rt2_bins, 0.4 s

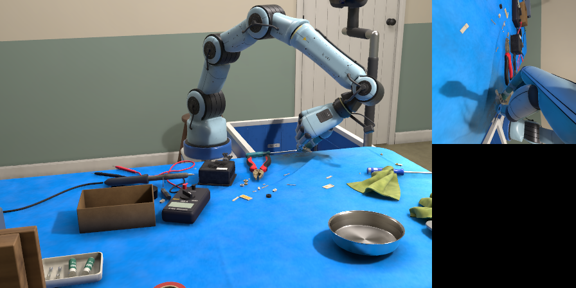R 27 512 40, 13 -65 -75, 97 23 -3, 4, tips 18 41 148, 19 70 150, 8 54 76, -12 51 67, -26 50 61. Camera 562 1871 497, -17 -94 -29, -98 19 -3

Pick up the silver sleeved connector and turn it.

0 134 137 127 138 129 181 255 128 128 128 128 128 128 128 128 128 128 128 128 128 128 128
